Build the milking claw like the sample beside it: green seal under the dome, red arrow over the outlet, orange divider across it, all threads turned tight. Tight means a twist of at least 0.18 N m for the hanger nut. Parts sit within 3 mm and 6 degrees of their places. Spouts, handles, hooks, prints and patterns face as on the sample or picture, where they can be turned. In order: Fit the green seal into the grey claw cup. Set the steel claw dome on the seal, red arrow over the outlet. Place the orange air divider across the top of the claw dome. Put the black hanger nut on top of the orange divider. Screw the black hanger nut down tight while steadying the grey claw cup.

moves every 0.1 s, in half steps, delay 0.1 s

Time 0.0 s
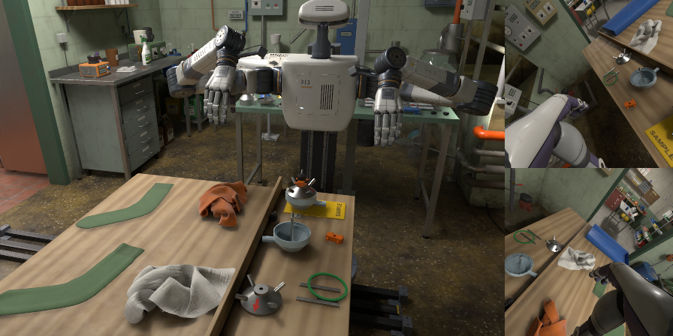C525 R478581520500600500477500403096t515488623i521606624m504606625r487607622l472604602e431572595 L588597515500600500523500597096t515512623i521394624m504394625r487393622l472396602e672578548

hold
B500500504
B500500514
B500499527
B500499541
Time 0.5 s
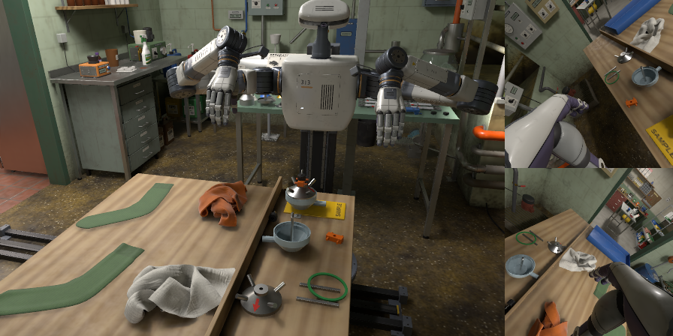C525 R482581517500600500481500402096t515488623i521606624m504606625r487607622l472604602e433572590 L593597516500600500519500598096t515512623i521394624m504394625r487393622l472396602e675578552

B500499553
B500498563
B500498570
B499498574
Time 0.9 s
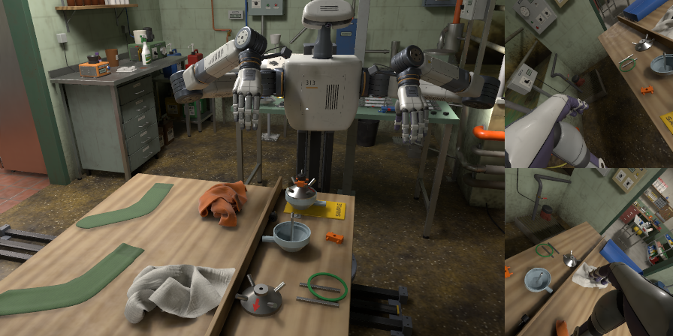C525 R505581504500600500498500400096t515488623i521606624m504606625r487607622l472604602e443572568 L614597523500600500502500600096t515512623i521394624m504394625r487393622l472396602e688578573

B499498577
B500498577
B500498574
B499499567
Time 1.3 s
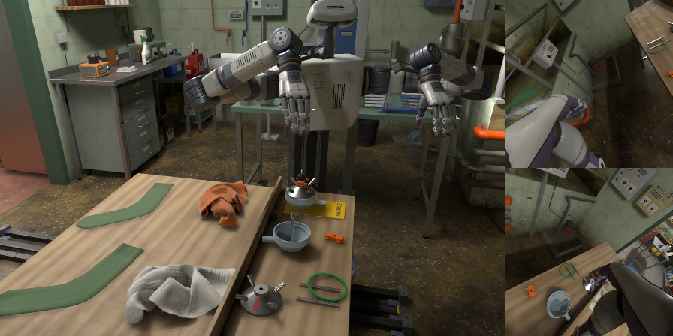C525 R536581495500600500521500402096t515488623i521606624m504606625r487607622l472604602e461572543 L638597537500600500479500598096t515512623i521394624m504394625r487393622l472396602e700578603

B499499558
B500499548
B500499535
B499500522
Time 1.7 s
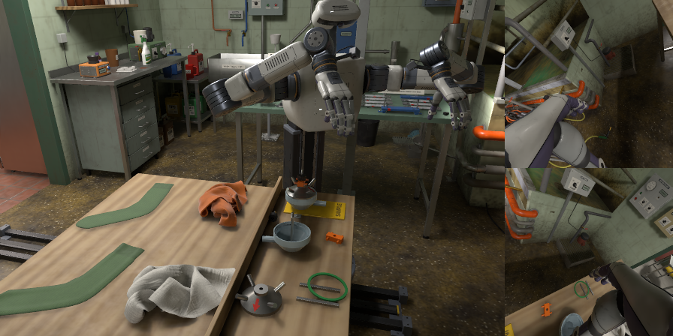C525 R557581493500600500535500406096t515488623i521606624m504606625r487607622l472604602e476572530 L652597550500600500465500594096t515512623i521394624m504394625r487393622l472396602e703578623

B499500509
hold
hold
hold
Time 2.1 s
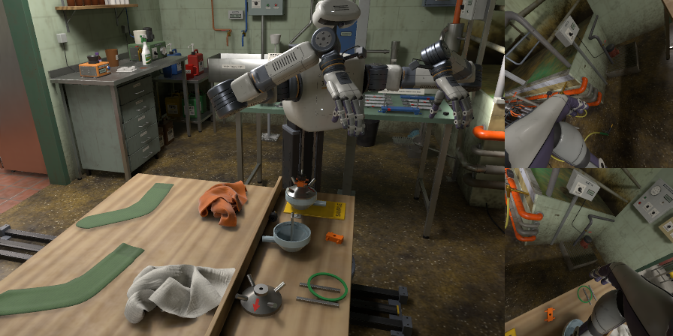C525 R559581493500600500536500407096t515488623i521606624m504606625r487607622l472604602e478572529 L653597551500600500464500593096t515512623i521394624m504394625r487393622l472396602e704578625

hold
hold
hold
hold
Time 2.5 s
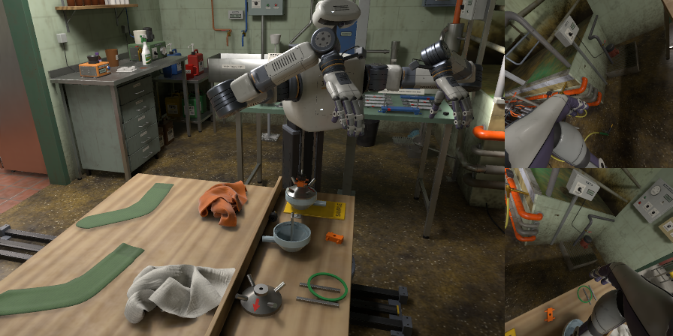C525 R559581493500600500536500407096t515488623i521606624m504606625r487607622l472604602e478572529 L653597551500600500464500593096t515512623i521394624m504394625r487393622l472396602e704578625

hold
Rm500498500
Ri498500500m500481499r500489501l500498501
Ri496500500m500456485r500458494l502476507
Ri495500500m502445462r502437467l506446496
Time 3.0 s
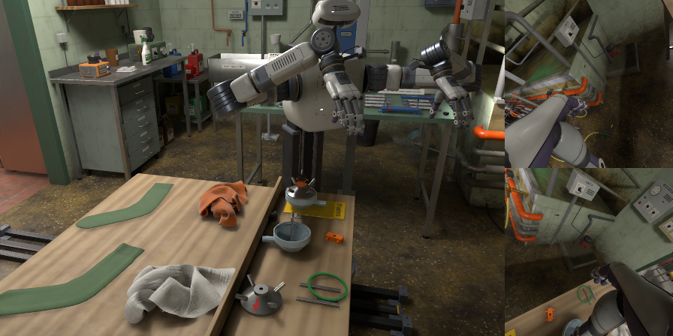C525 R559581493500600500536500407092t515488623i519606624m504584623r487590622l472598605e478572529 L653597551500600500464500593096t515512623i521394624m504394625r487393622l472396602e704578625

Rm502459456r503449447l507439468
Ri498500500m502482469r502477457l505461455
Rl501489465
Rm500499494r500500496l500501484
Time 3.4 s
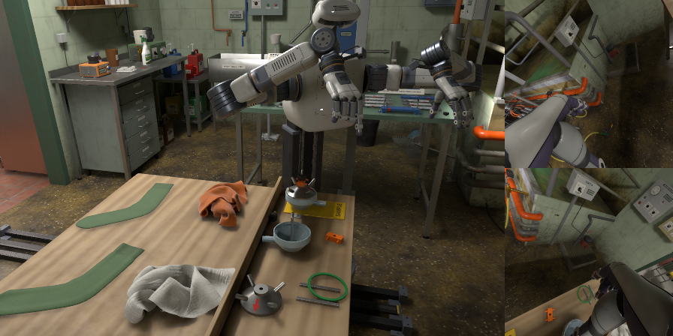C525 R559581493500600500536500407071t515488623i516605624m506543579r490540571l479538566e478572529 L653597551500600500464500593096t515512623i521394624m504394625r487393622l472396602e704578625

Rt500501500i500499500m500500495r500501495l500501494
R496514491498500501500t500512501i500489501l501500497
R489534476496500505500t500514501i500488501
R483562458494500512500t500515501i500485501r500500499
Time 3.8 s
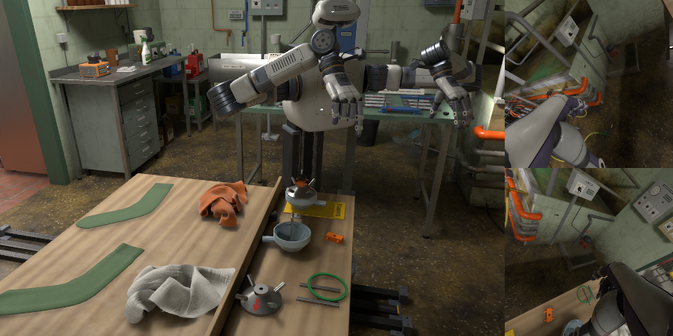C525 R558584491499600499536499407057t515498624i516595625m506543574r490540567l479539560e477573529 L653597551500600500464500593096t515512623i521394624m504394625r487393622l472396602e704578625

R478582441491498517500t500513500i500486500
R474596434487498523500t500513500i500487500
R473598432485498527500t500503500i500498500
R474600434482498529500t500511500i500491500m500500499r500500498l500501498
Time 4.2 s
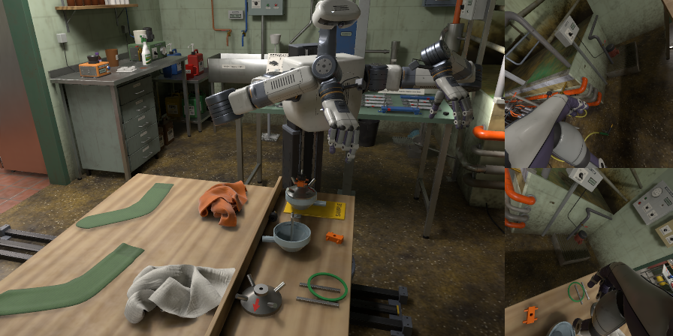C525 R553602478483598491537498407036t515512624i516581625m506543574r490540566l479539560e476580530 L653597551500600500464500593096t515512623i521394624m504394625r487393622l472396602e704578625

R476598435479498531500t500503500i500496500m500500501r500500499l500501500
R476598435480498533500
R476598435480498533500t500504499i500494499m501500500
R476600435480498533500t500501500i500501500m500500499r500500501
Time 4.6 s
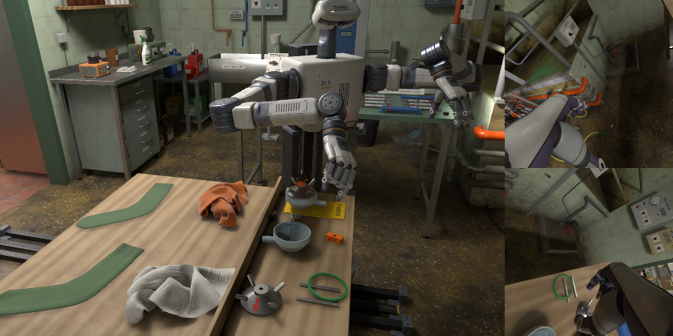C525 R547622464462590478540495408028t515516624i516576625m506543575r490540565l479540560e478586528 L653597551500600500464500593096t515512623i521394624m504394625r487393622l472396602e704578625

R476602435480498530500m500500499
R476600435482498526500
R475598438484498522500t500499500m500500501
R478586449488498517500
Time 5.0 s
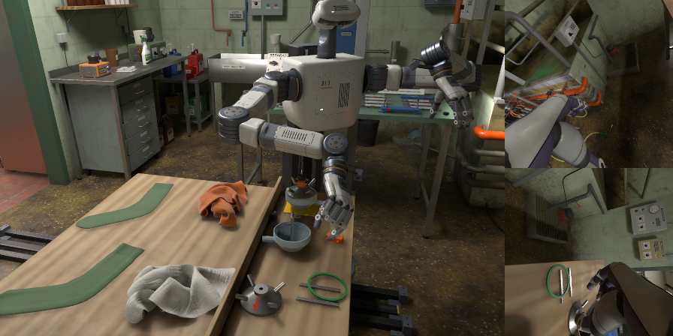C525 R541642450446577468542492410029t515517624i516578625m506543574r490540566l479540560e484594527 L653597551500600500464500593096t515512623i521394624m504394625r487393622l472396602e704578625

R485566464493498510500
R491538479495500504500
R500514493
hold
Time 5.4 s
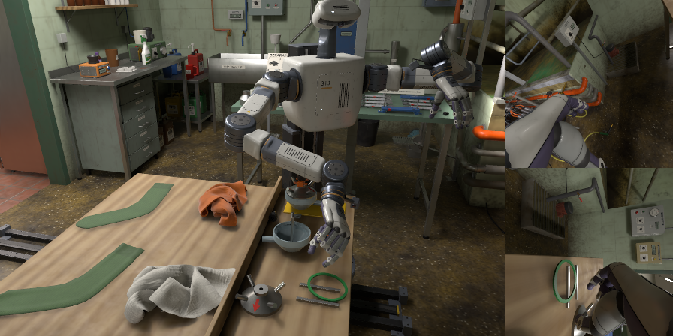C525 R538651445442573465543491410029t515516624i516578625m506543575r490540566l479540560e487598527 L653597551500600500464500593096t515512623i521394624m504394625r487393622l472396602e704578625

hold
R500500500
R499504498t500505500i500495500
R500522500
R501540502501500502500t500505500
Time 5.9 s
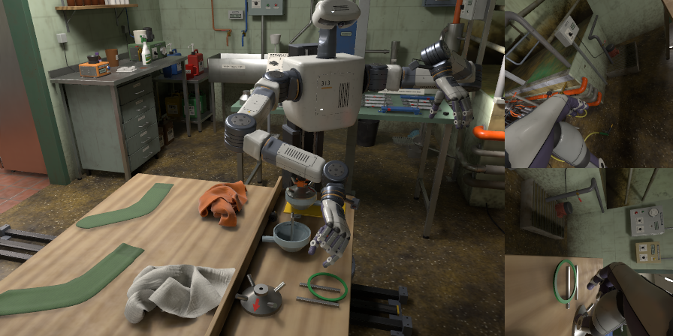C525 R538652445442574465543490410026t515518624i516575625m506543575r490540566l479540560e487598527 L653597551500600500464500593096t515512623i521394624m504394625r487393622l472396602e704578625

R501550502t500504500i500496500
R500548500t500504500i500496500
R500544500t500504500i500496500
R500532500t499504500i499496500
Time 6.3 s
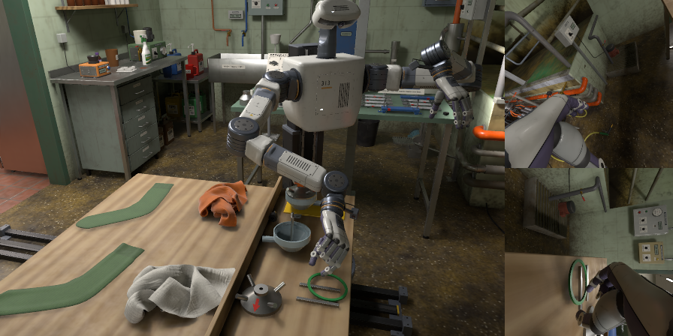C525 R538662445442573465543491410018t515523624i516570625m506543575r490540566l479540560e489602527 L653597551500600500464500593096t515512623i521394624m504394625r487393622l472396602e704578625

R500518500t499504500i499496500
Rt500504500i500495500
Rt501505500i500495500
Rt502505500i501495500
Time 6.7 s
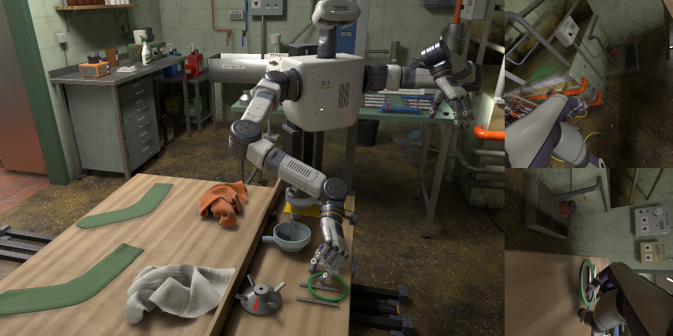C525 R538665445442573465543491410012t513527624i515566625m506543575r490540566l479540560e490603527 L653597551500600500464500593096t515512623i521394624m504394625r487393622l472396602e704578625

Rt502505500i500495500
Rt502505500i500495500
Rt502505500i500495500
Rt502505500i501494500
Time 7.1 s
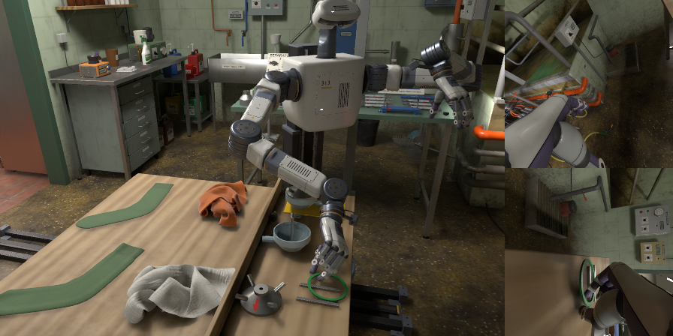C525 R538665445442573465543491410004t513532625i516559626m506543575r490540566l479540560e490603527 L653597551500600500464500593096t515512623i521394624m504394625r487393622l472396602e704578625

Rt502506500i501494500
Rt502506500i501494500
Rt501506500
Rt501504499i500496499
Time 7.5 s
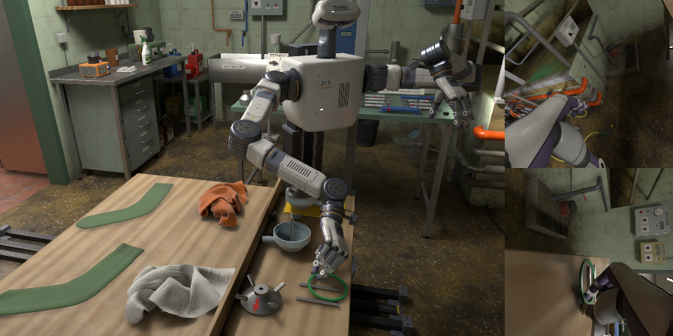C525 R539665445442573465543491410000t514536625i516554626m506543575r490540566l479540560e490603527 L653597551500600500464500593096t515512623i521394624m504394625r487393622l472396602e704578625

Rt502508497i501491497m500500498r500500498l500500498
Rt503510496i502489496m500500497r500500497
Rt502507498i501494498m500500497l501500497
R498486501t502507498m500500497r500500497
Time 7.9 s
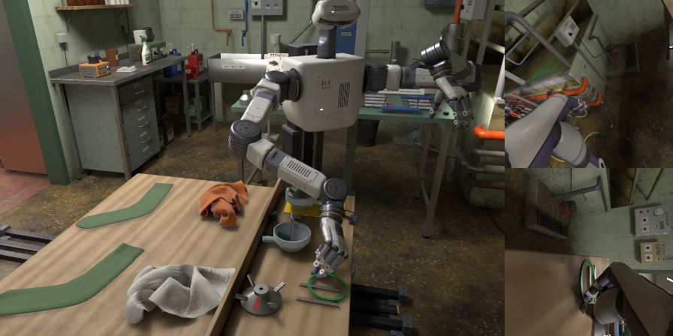C525 R538665445442573465543491410000t514537625i517553626m506543572r490540564l479540558e490603527 L653597551500600500464500593096t515512623i521394624m504394625r487393622l472396602e704578625

R498462504m500500497r500500497l501500498
R493436518502504499500m500500497l500500498
R485420539503510498500
R479414559506516498500m500500497r500501498l500501498
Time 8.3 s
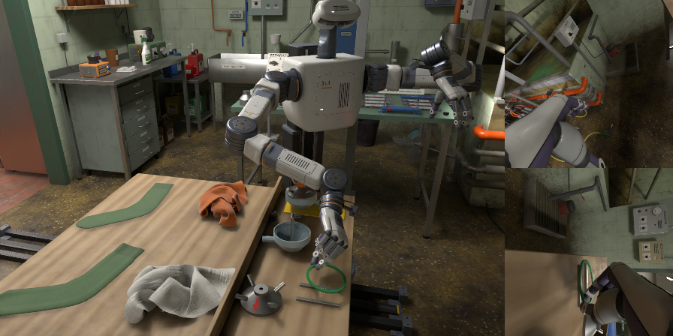C525 R537654449442574467540492409000t514537625i516553626m506544569r490540561l479540555e485598527 L653597551500600500464500593096t515512623i521394624m504394625r487393622l472396602e704578625

R474418571506520498500t501508497i501493497
R471426578508520497500t502509497i502491497m500500497r500501498l500501498
R469430582508522497500t502510497i502490496r500501498l500501498
R467438586510522497500t502511497i502488496m500501498r500501498
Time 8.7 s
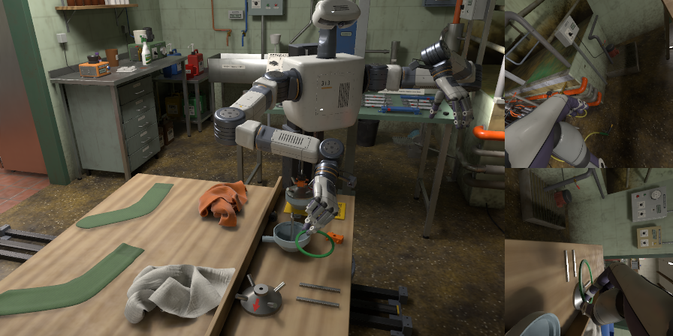C525 R532638465440577479528495404000t514538624i517553626m506544565r490541559l478541553e477592530 L653597551500600500464500593096t515512623i521394624m504394625r487393622l472396602e704578625

R467444588508520497500t502512496i501487495m500501498r500501498l500501498
R465460592506514498500t503513496i502487495
R466478594504510499500r499501499
R473502576r499501499
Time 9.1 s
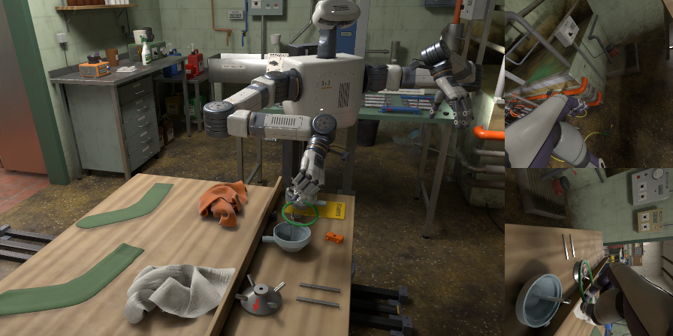C525 R525630484440579487518498402000t514538624i517552626m506545563r490542557l478542551e469588534 L653597551500600500464500593096t515512623i521394624m504394625r487393622l472396602e704578625

R484524545
R492528519
Rt502509497i500491496m500501499
R500504500t502506498i500495498m500501500
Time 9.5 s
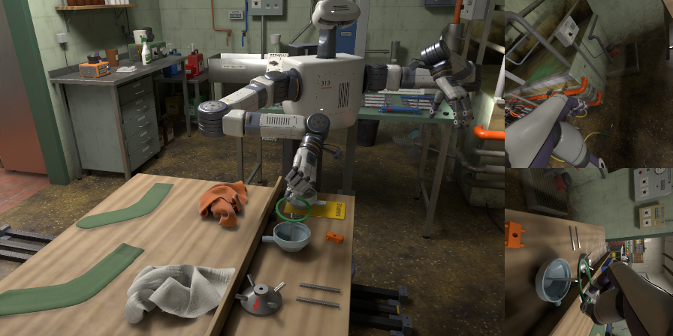C525 R522634490439579489517499401000t514538624i517553626m506545563r489543556l478542551e466589536 L653597551500600500464500593096t515512623i521394624m504394625r487393622l472396602e704578625

Rm500500501r500500501l501499501
Rm500499502r500499502
R500506500m500499502l501499502
R501526502497500500500
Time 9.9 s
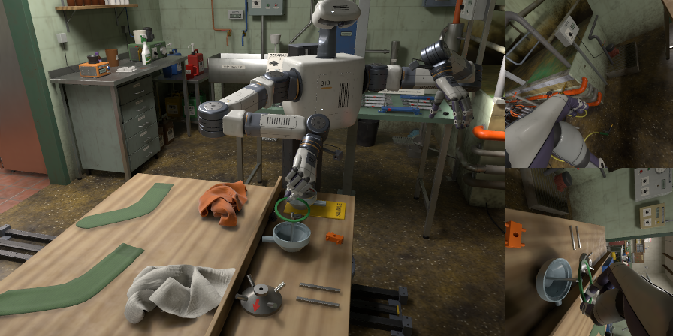C525 R523634490439579489517499401000t514538624i517553626m506544565r490542558l479541552e466590536 L653597551500600500464500593096t515512623i521394624m504394625r487393622l472396602e704578625

R500548503492500499500
R500564503487500500500
R500566503490500500500
R501558502
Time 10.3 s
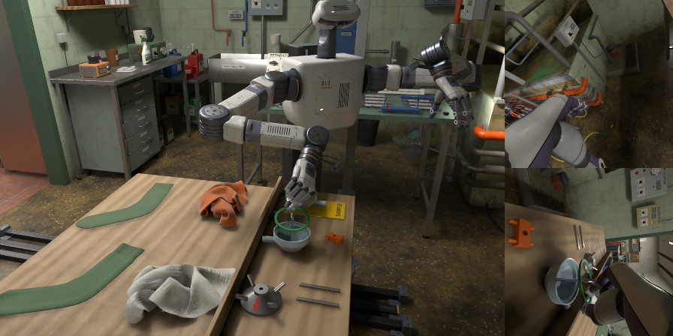C525 R522645490439578484516493402000t514538624i517553626m506544565r490542558l479541553e467594537 L653597551500600500464500593096t515512623i521394624m504394625r487393622l472396602e704578625

R503544500
R502530499
R499518498
R499508498
